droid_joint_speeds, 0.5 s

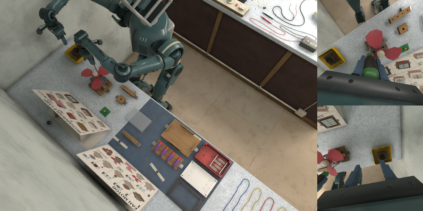R joints 123 56 -107 91 -72 100 24, 469 -325 290, 0 1 -100, 17 -98 -1, 56. L joints 103 -6 -84 76 101 -98 -129, 398 -116 247, 0 1 -100, 54 84 1, 29. Torso joints 367. Base. Camera 599 780 1422, -25 -31 -92, -77 64 0

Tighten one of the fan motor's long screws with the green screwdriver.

[0.00, 0.00, 0.00, 0.00, 0.00, 0.00, 0.00, 0.49, 0.08, 0.00, -0.07, -0.03, 0.10, 0.05, 1.57, 0.99, 0.001, 0.000, 0.000, 0.000]
